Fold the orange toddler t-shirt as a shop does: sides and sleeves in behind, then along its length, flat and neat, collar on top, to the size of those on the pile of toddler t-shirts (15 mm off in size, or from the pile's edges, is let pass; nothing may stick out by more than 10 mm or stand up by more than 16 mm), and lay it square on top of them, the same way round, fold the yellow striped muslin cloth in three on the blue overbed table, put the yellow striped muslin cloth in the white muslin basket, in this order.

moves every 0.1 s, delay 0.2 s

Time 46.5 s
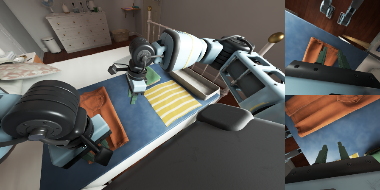C548 R487588317477597492467500594034e576540334 L467587265506599491432498427034e393530239 E469549

R500502483499497502500e502499500 L490500497499487497500
R501503483499498502500 L491500497499487497500
R501503483499498502500 L491500497499487497500
R500504483499497502500 L491500498499487497500
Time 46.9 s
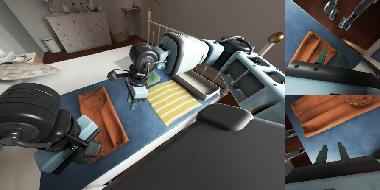C548 R488589310474596490463500593034e576540334 L463587264513599492447500415034e388532232 E469549

R500504483499497502500 L491501499500486497500
R500504483499498502500 L492502499500484496500e489501482
R500503484499498502500 L492503499500482496500
R499503484499498502500 L491503499499482496500
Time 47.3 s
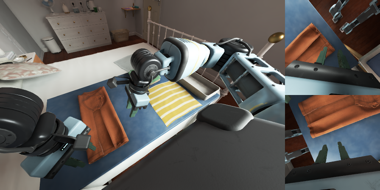C548 R488590302472595488460500592034e576542334 L459587263519598494467501406034e383533225 E469549

R498504485499498502500 L492504500499483496500
R498505486499497502500 L493506500500483496500
R498504486 L494507500500483496500
R497504486500498501500 L494507500500484496500
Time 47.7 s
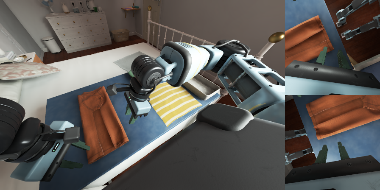C548 R487592296469594485457500590034e575543334 L456589263526596500494501400034e379535217 E469549

R496505487500498502500 L495507500500484496500
R496505488499498501500e494501501 L497507500500485496500
R497505489499498501500 L498507500500486496500
R496506490 L499506501500487497500
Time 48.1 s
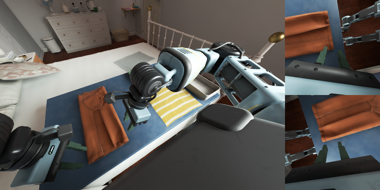C548 R486594290468593484454500589034e572545335 L454592263532595506518501402034e376538211 E469549

R496507489499499501500 L500507501500488498500
R496506490 L502507502501490498500
R496506490500498501500 L503508503501491498500
R496506491500498501500 L503508502501491499500e500502500
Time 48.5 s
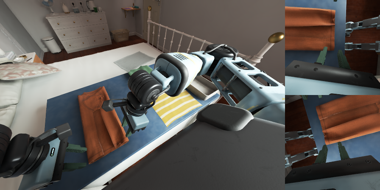C548 R484597285467593482452500588034e568547335 L454595264534593513535500406034e375541208 E469549

R497505492499499501500 L504507502501492499500e500500501
R497505492499499501500 L504507503501492498500
R497505493 L504506503501493498500
R498503496 L502504501500496499500
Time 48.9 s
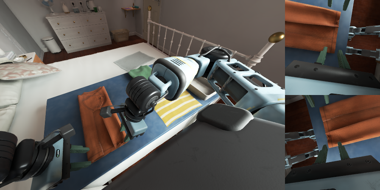C548 R483599282466592481450500587034e565549335 L456598265534592518547500412034e375542208 E469549

hold
hold
R499502500 L501503500
R499505499500500501500 L501505501
R499507499499499501500 L500507501501500500500
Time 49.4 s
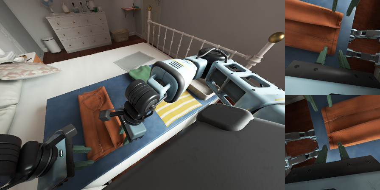C548 R482600281466592481450500587034e564550335 L456599265534592519550500413034e376543208 E469549

R499508499499499501500 L501509501501500499500
R499509499499500502500 L501510500
R499509499 L501509501501500499500
R499507499 L501507501
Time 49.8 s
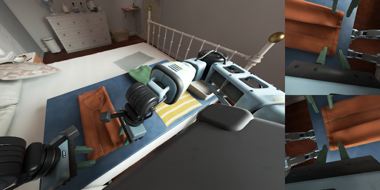C548 R482603280465591479449500586034e565552334 L457603265535591520550500413034e376546208 E469549

R499505499500500501500 L501506501
R500503500
L500501500
hold
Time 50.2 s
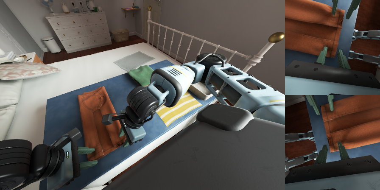C548 R481605280463591479450500586034e566554334 L457606266536591521550500413034e376547208 E469549

hold
R500501500
R499502499 L501501500
R499502499 L501502501
R499502499 L501503501
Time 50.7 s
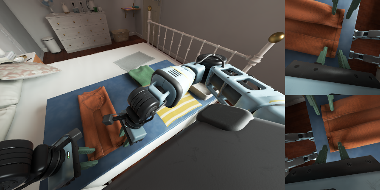C548 R481606280463591479450500586034e566555334 L457606266536591521550500413034e376548208 E469549

R499503500
L501502500
L501503500
R500501500 L500502500500500499500
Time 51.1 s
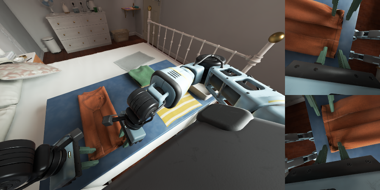C548 R481607279463591479450500586034e565555334 L457606266536591521550500413034e376548209 E469549

R500502500 L500502500
hold
hold
R499501500500500500497 L500502500500500500497
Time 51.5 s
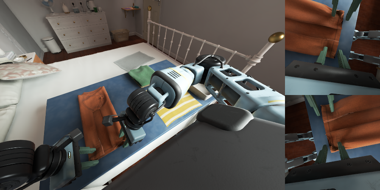C548 R481607279463590479450499586034e565555334 L457607266536591522550501413034e376548208 E469549

R499502501502500501500 L500503501501500501500
R499502501503500502497 L500503501503499502497
R499502501504500502500 L499503501504499503497
R499502501504500502497 L499503501504500502497
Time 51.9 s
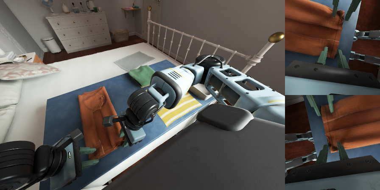C548 R481607280461590481450496586029e565556334 L457607266535591524550504414029e376548208 E469549

R499502502503500501500 L499502502502500501497
R499502502501500500497 L499502502500500501497
R498502502 L499502502500500500497
R498502502500500500497 L499502502500500500497
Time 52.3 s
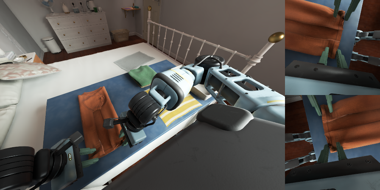C548 R480607280459590485450492586023e565556334 L457607267532590528550508414023e376549208 E469549

L499503502500500500497
R499502502500500499497 L499502502499500500497
R499503502 L499502502499500500497
R499503502500500500497 L499503502500500500497
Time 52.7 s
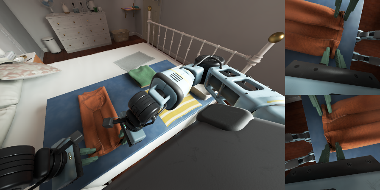C548 R480607281460590485450491586017e565556334 L457607268532590528550509414018e376549208 E469549

R499502502 L499503502500500500497
R499503502500500500497 L499502502499500500497
R498503503 L499502502499500500497
R499503502500500499497 L499503502500500500497
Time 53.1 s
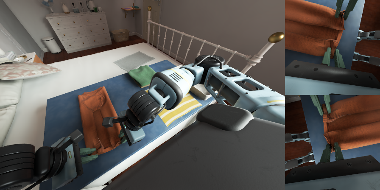C548 R479607282459590486450491586012e565556334 L456607269532590528550509414012e376549209 E469549

R499503502
R499503501500500499497 L500502501499500500497
hold
R500503500
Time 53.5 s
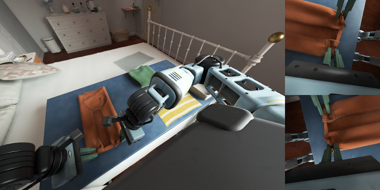C548 R479607282460590486450491586006e564555334 L456607269532590528550509414009e376549209 E469549

L499503500
hold
L500503500500500500500
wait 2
R500498501499500500490 L499498501
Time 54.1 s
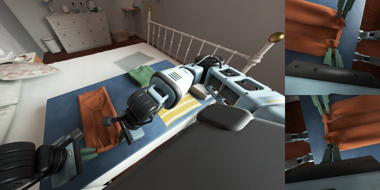C548 R479607282460590486450491586006e564555334 L456607269532590528550509414009e376549209 E469549

R500493503 L498493502499500499500
R499488504499500499500 L497488503
R499485505 L496485503499500499500
R498482505499500500500 L496482504
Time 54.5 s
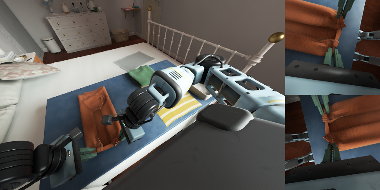C548 R479605283460590485450492586004e565554334 L456605269533590527550508414008e376547208 E469549

R497480507499500500500 L496480506499500499500
R496479508499500499500 L495479507e500486500
R495478510498500499500 L494478509498501499500
R494478511498500499500 L493477512
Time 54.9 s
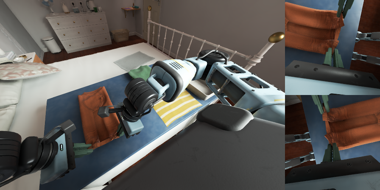C548 R478597285460590484450494586004e565549335 L454597271534590526550506414007e375542208 E469549

R493478513499500499500 L494478513498500499500
R492478514498500499500e499486501 L493478513498500499500
R492479515497500499500 L492480514498500498500
R491481516497500498500 L491481516497500498500
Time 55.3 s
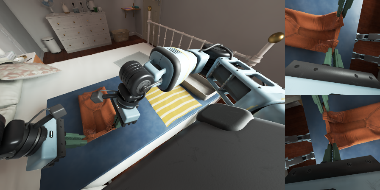C548 R475588291462591481450497587004e565544335 L451587277535591524550503413007e376538210 E469549

R491483516497500498500 L491483516497500498500
R491486517497500498500 L490485516497500498500
R491487516497500498500 L490487516497500498500
R491489516497500498500 L491489516497500498500
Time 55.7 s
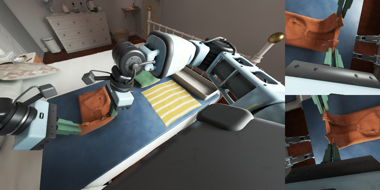C548 R471580298464591477450502587004e562541335 L447580284538590520550498413007e377536213 E469549

R491492515497500498500 L492491515497500499500e505494511
R492494514497500499500 L492494513497500499500e505493510
R493494513498500499500 L493495512497500498500e504498509
R495496510498500499500 L494496511e503501507
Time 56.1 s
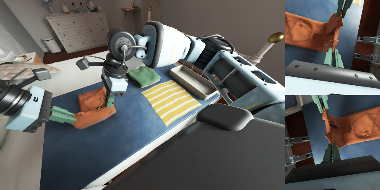C548 R467575304467590473450508586004e559540335 L443575290540590515550493414007e379534218 E469549

R495497508498500499500 L495497509499500499500e503499506
R497498505 Le502499504
L499501501
hold
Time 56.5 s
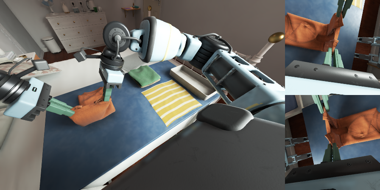C548 R464574309468590470450511586004e557540335 L440574295542590513550489414007e380534220 E469549

L500498500
hold
hold
hold
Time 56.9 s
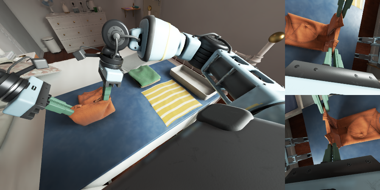C548 R465573309468590470450511586004e557539335 L440573295542590513550489414007e381533220 E469549

B502500500
B511500500
B526499500
L498502503499500500500 B540498500
R498503505499500499500 B547498500
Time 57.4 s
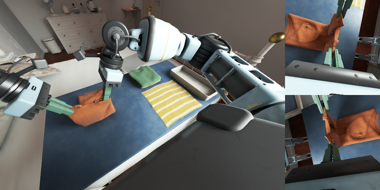C548 R464573309468590471450510586004e556539336 L440573295541590514550490414007e380534221 E468549

B545499500
B534499500
R501498497 L501498497 B517500500
hold
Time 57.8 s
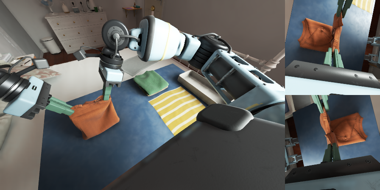C548 R465573309469590470450512586004e557539334 L440573295542590512550489414007e381533219 E469549

hold
hold
hold
hold
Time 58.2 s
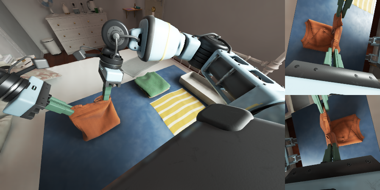C548 R464573309468590470450511586004e556539335 L440573295542590513550489414007e380533221 E469549

hold
hold
R498501504499500499500 L498501504499500499500
R495503508498500499500 L495503508498500499500
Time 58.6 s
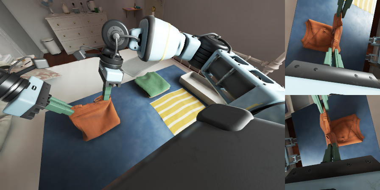C548 R465573309468590470450511586004e557539335 L440573295542590513550489414007e381533220 E469549

R493505511497500499500 L493505511497500499500
R492506512497500498500 L492506513497500498500
R491507514497500498500 L492507514496500498500
R490509515496500498500 L491508516496500498500
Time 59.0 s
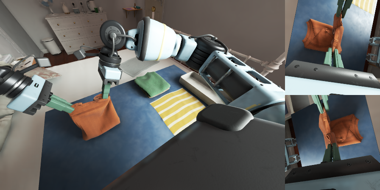C548 R462575313470589466451516585004e554541335 L437575299544590509549485414007e382535224 E469549

R490511517496500497500 L491511517496500497500
R491513517496500497500 L490513517496500497500
R490515517495500497500 L490515517495500497500
R490517517495500497500 L491517517495500497500
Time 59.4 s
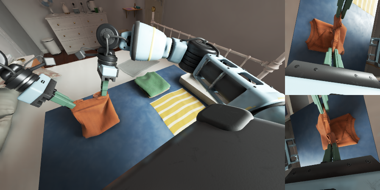C548 R457579320474588461451523584004e547543334 L433579306547588503549477416007e386538230 E469549

R491519516495500497500 L491519516495500497500
R492519514494500497500 L491518515494500497500
R493518512493500496500 L493518513493500497500
R494518511493500496500 L494517511493500496500
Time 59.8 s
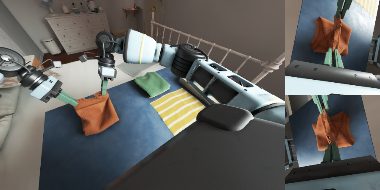C548 R453587327478586454452532582004e539547331 L429587313551586496547468418007e392543239 E469549

R495517509493500496500 L495517509493500496500
R495516508493500496500 L496516508494500496500
R496515506494500496500 L497515506495500497500
R497514505496501497500 L496514506495500498500
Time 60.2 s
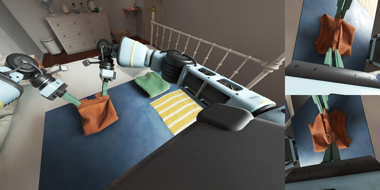C548 R451594331483581444455544578004e529551327 L427595317557581487545456422007e401547248 E469549

R498512504497501498500 L497512505496500498500
R498510504498500499500 L499510504
R498506502 L499506502499500500500
hold
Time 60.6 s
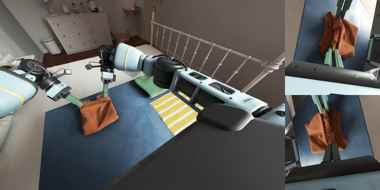C548 R450600333486579440457549575004e522553323 L426600319559579482543451425007e409550254 E469549

hold
R501500500499500500500
hold
hold
